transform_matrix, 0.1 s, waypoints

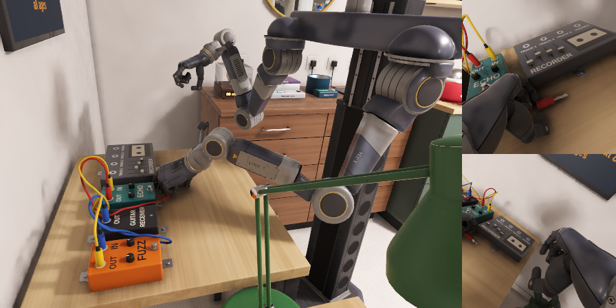R 323 -409 222, 27 15 -95, 96 -8 26, 14, tips 17 27 107, 17 68 107, 6 44 74, -10 40 66, -21 39 60. L 476 -169 0, -15 -39 -91, -93 37 -1, 12, tips 17 -28 107, 17 -65 107, 6 -44 74, -10 -40 66, -22 -39 59. Base. Camera 761 565 475, -50 -76 -42, -85 53 6
right matrix: 0.040 0.962 0.271 0.323 0.985 -0.083 0.149 -0.409 0.166 0.261 -0.951 0.222; gripper: 0.014; thumb: 0.017 0.027 0.107; index: 0.017 0.068 0.107; middle: 0.006 0.044 0.074; ring: -0.010 0.040 0.066; little: -0.021 0.039 0.060
left matrix: -0.338 -0.930 -0.147 0.476 -0.846 0.368 -0.385 -0.169 0.412 -0.006 -0.911 0.000; gripper: 0.012; thumb: 0.017 -0.028 0.107; index: 0.017 -0.065 0.107; middle: 0.006 -0.044 0.074; ring: -0.010 -0.040 0.066; little: -0.022 -0.039 0.059
base: 0.000 0.000 0.000

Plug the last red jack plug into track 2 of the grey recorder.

right matrix: 0.040 0.961 0.273 0.323 0.985 -0.083 0.149 -0.411 0.166 0.263 -0.950 0.222; gripper: 0.015; ring: -0.010 0.041 0.065
left matrix: -0.348 -0.926 -0.149 0.470 -0.847 0.378 -0.374 -0.173 0.402 -0.004 -0.916 -0.008; gripper: 0.013; index: 0.017 -0.067 0.108; middle: 0.006 -0.044 0.073; little: -0.021 -0.039 0.059
